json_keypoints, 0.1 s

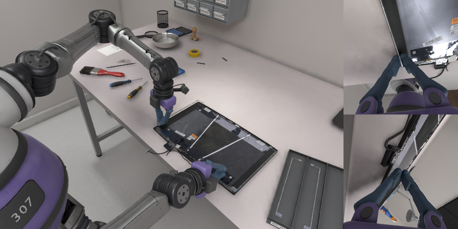R 563 311 26, 43 78 -45, 0 50 86, 0. L 320 461 30, -7 1 -100, 88 -48 -7, 1. Camera 584 -139 613, -27 71 -65, 94 34 -1
{"right": {"points": [511.2, 217.8, 80.1, 563.2, 306.3, 17.2, 563.2, 316.3, 34.5]}, "left": {"points": [328.5, 460.2, 149.5, 329.0, 456.1, 29.1, 310.8, 466.0, 30.5]}}

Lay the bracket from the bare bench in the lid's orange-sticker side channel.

{"right": {"points": [511.4, 217.3, 71.9, 563.5, 305.8, 9.1, 563.5, 315.8, 26.4]}, "left": {"points": [328.5, 460.3, 141.5, 328.6, 456.5, 21.2, 311.1, 466.0, 22.5]}}
